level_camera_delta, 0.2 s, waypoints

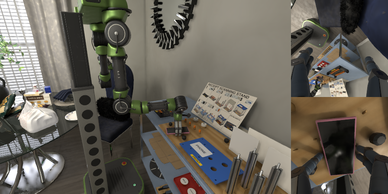R 209 556 849, 1 100 -2, -4 -2 -100, 84, tips 0 -51 146, 12 50 147, -12 50 147. L -351 329 1544, 28 94 -18, 56 0 83, 126, tips 0 75 145, 12 -74 147, -12 -74 147. Base. Camera 582, -1 34 94, 100 2 0

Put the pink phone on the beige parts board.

R501499500501500502501t500500500i500500500m500500500 L500500500500501500500 B500500500
